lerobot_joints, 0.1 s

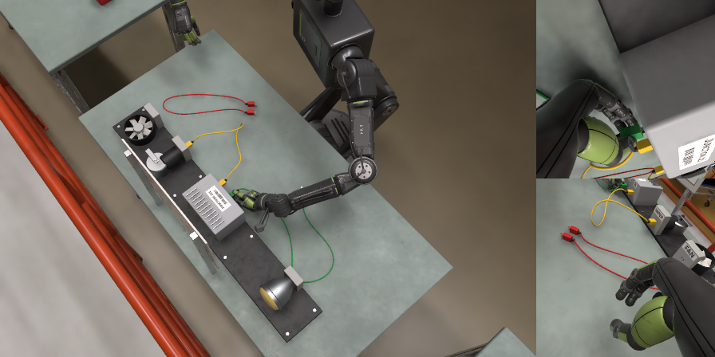R joints 39 58 -20 87 103 -97 -39, 423 -333 162, -28 14 -95, 45 89 0, 25, tips 15 27 124, 24 66 125, 6 67 125, -10 40 66, -21 39 60. L joints 31 60 -42 78 112 -51 112, 539 311 54, 55 -83 -7, 6 -4 100, 8, tips 12 -35 124, 23 -57 126, 5 -59 125, -10 -43 56, -22 -42 51. Torso joints 441. Base. Camera 668 1031 1787, -14 -38 -91, -91 41 -3
{"right_j1.pos": 38.7, "right_j2.pos": 57.7, "right_j3.pos": -20.5, "right_j4.pos": 86.6, "right_j5.pos": 102.6, "right_j6.pos": -96.8, "right_j7.pos": -39.4, "right_grip.pos": 26, "right_thumb_x.pos": 14.9, "right_thumb_y.pos": 26.9, "right_thumb_z.pos": 123.8, "right_index_x.pos": 24.1, "right_index_y.pos": 66.3, "right_index_z.pos": 124.9, "right_middle_x.pos": 6.2, "right_middle_y.pos": 66.6, "right_middle_z.pos": 125.1, "right_ring_x.pos": -9.7, "right_ring_y.pos": 39.9, "right_ring_z.pos": 65.9, "right_little_x.pos": -21.3, "right_little_y.pos": 38.8, "right_little_z.pos": 59.7, "left_j1.pos": 30.5, "left_j2.pos": 59.8, "left_j3.pos": -41.6, "left_j4.pos": 78.4, "left_j5.pos": 112.1, "left_j6.pos": -51.5, "left_j7.pos": 112.3, "left_grip.pos": 8, "left_thumb_x.pos": 12.0, "left_thumb_y.pos": -35.4, "left_thumb_z.pos": 123.7, "left_index_x.pos": 23.0, "left_index_y.pos": -57.1, "left_index_z.pos": 125.9, "left_middle_x.pos": 5.2, "left_middle_y.pos": -59.4, "left_middle_z.pos": 125.2, "left_ring_x.pos": -10.1, "left_ring_y.pos": -43.1, "left_ring_z.pos": 55.9, "left_little_x.pos": -21.8, "left_little_y.pos": -41.6, "left_little_z.pos": 51.3, "t1.pos": 440.7, "forward.pos": 0.0, "left.pos": 0.0, "turn_left.pos": 0.0}

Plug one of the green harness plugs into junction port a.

{"right_j1.pos": 39.0, "right_j2.pos": 57.5, "right_j3.pos": -20.6, "right_j4.pos": 86.4, "right_j5.pos": 102.5, "right_j6.pos": -96.9, "right_j7.pos": -39.5, "right_grip.pos": 26, "right_thumb_x.pos": 15.1, "right_thumb_y.pos": 26.9, "right_thumb_z.pos": 123.9, "right_index_x.pos": 24.1, "right_index_y.pos": 66.3, "right_index_z.pos": 124.9, "right_middle_x.pos": 6.3, "right_middle_y.pos": 66.5, "right_middle_z.pos": 125.2, "right_ring_x.pos": -9.7, "right_ring_y.pos": 39.9, "right_ring_z.pos": 65.6, "right_little_x.pos": -21.0, "right_little_y.pos": 38.9, "right_little_z.pos": 59.2, "left_j1.pos": 32.0, "left_j2.pos": 58.7, "left_j3.pos": -41.5, "left_j4.pos": 76.4, "left_j5.pos": 111.8, "left_j6.pos": -52.3, "left_j7.pos": 111.8, "left_grip.pos": 0, "left_thumb_x.pos": 16.2, "left_thumb_y.pos": -63.6, "left_thumb_z.pos": 111.1, "left_index_x.pos": 20.6, "left_index_y.pos": -40.4, "left_index_z.pos": 118.8, "left_middle_x.pos": 5.1, "left_middle_y.pos": -45.3, "left_middle_z.pos": 118.3, "left_ring_x.pos": -10.4, "left_ring_y.pos": -42.5, "left_ring_z.pos": 56.1, "left_little_x.pos": -21.2, "left_little_y.pos": -41.1, "left_little_z.pos": 51.7, "t1.pos": 440.8, "forward.pos": 0.0, "left.pos": 0.0, "turn_left.pos": 0.0}
